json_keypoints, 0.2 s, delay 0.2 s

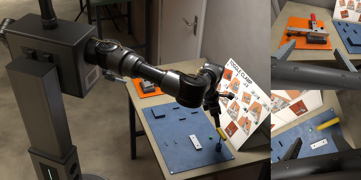R 246 -702 1044, 11 -23 -97, -89 -46 1, 80. L 489 -106 965, 43 -81 -40, -88 -47 0, 105. Camera -900 -823 2086, 71 33 -62, 41 -91 -2
{"right": {"points": [232.2, -674.4, 1160.5, 290.0, -679.4, 1044.2, 201.3, -724.7, 1044.7]}, "left": {"points": [437.4, -8.8, 1013.6, 433.4, -135.1, 965.4, 543.7, -76.9, 965.1]}}

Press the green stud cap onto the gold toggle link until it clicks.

{"right": {"points": [260.3, -611.7, 1108.9, 298.0, -660.7, 1003.2, 250.6, -673.5, 1003.6]}, "left": {"points": [438.0, -9.3, 1013.3, 434.0, -135.6, 965.0, 544.4, -77.3, 964.7]}}
